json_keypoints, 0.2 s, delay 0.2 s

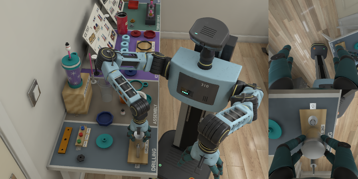R 395 -168 99, 0 0 -100, -41 91 0, 37, tips 19 -26 130, 19 27 130, -19 27 131, -19 -27 131. L 570 154 366, 0 0 -100, 0 -100 0, 112, tips 19 66 131, 19 -66 131, -19 -66 131, -19 66 131. Base. Camera 1066 170 1192, -62 -34 -71, -48 88 0
{"right": {"points": [395.0, -168.4, 219.0, 406.5, -194.3, 98.9, 383.2, -142.5, 99.0], "thumb": [18.9, -26.2, 130.1], "index": [18.6, 26.8, 130.4], "middle": [-18.6, 26.7, 130.5], "ring": [-18.6, -26.7, 130.5]}, "left": {"points": [569.9, 154.0, 486.3, 569.6, 88.4, 366.2, 569.6, 220.1, 366.4], "thumb": [18.6, 66.1, 131.0], "index": [18.6, -66.1, 131.0], "middle": [-18.6, -66.1, 131.0], "ring": [-18.6, 66.1, 131.0]}, "base": [0.0, 0.0, 0.000]}

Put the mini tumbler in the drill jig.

{"right": {"points": [395.0, -168.3, 209.1, 403.5, -187.3, 89.1, 386.4, -149.1, 89.1], "thumb": [18.1, -7.9, 124.8], "index": [20.6, -2.2, 119.4], "middle": [-16.6, -3.2, 118.5], "ring": [-16.6, 3.4, 118.5]}, "left": {"points": [569.8, 154.1, 486.3, 569.6, 88.5, 366.2, 569.6, 220.2, 366.4]}, "base": [0.2, 0.0, 0.000]}
